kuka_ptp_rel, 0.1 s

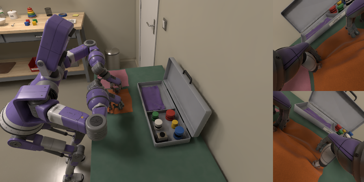R joints 120 36 -88 134 -131 100 -80, 456 -60 815, 0 0 -100, 99 -10 0, 38, tips 14 16 125, 24 69 125, 7 71 125, -10 40 66. L joints 129 51 -97 135 49 -79 84, 474 109 815, 1 0 -100, -99 10 -1, 0, tips 17 -40 122, 23 -55 125, 6 -53 124, -10 -44 55. Torso joints 262. Base. Camera 456 -856 1613, 13 76 -64, 99 -17 0

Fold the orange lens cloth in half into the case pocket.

R: PTP_REL {A1 0.02, A2 -0.04, A3 0.01, A4 0.10, A5 0.01, A6 0.11, A7 0.09}
R: GRIP(34.1)
R: SET_index({index_x 0.1, index_y -1.6, index_z 0.1})
R: SET_middle({middle_x 0.0, middle_y -1.1, middle_z 0.0})
L: PTP_REL {A1 0.02, A2 0.06, A3 0.01, A4 0.14, A5 -0.02, A6 -0.05, A7 0.06}
